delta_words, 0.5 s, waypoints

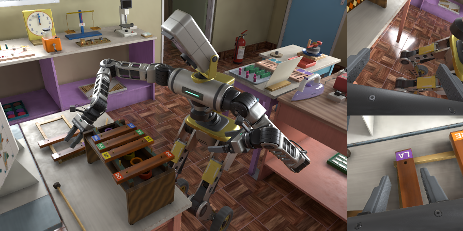R -430 767 969, -57 67 -48, -64 0 76, 50. L 201 640 838, -64 52 56, 64 -3 77, 110. Base. Camera 1599, 2 53 85, 100 -4 0

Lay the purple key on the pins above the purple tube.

R down 43 away 1 tipaway 0 L right 0 B500500500
